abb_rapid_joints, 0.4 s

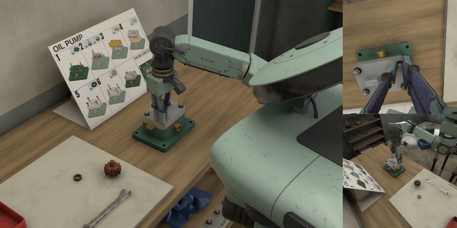R joints 69 107 -66 107 -66 107 -138, 643 -88 109, 0 0 -100, -5 100 0, 12. Torso joints 581. Base. Camera -154 598 848, 61 -55 -57, -67 -75 1
MoveAbsJ [68.7,106.7,-66.2,106.5,-66.1,106.7,-137.9], vmax, fine, tool0;
g_MoveTo 12.0;
Set_torso [581.5];
Set_base [0.0,0.0,0.0];

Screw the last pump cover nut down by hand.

MoveAbsJ [69.5,108.3,-67.2,106.6,-65.0,105.1,-127.1], vmax, fine, tool0;
g_MoveTo 0.0;
Set_base [-0.1,0.0,0.0];
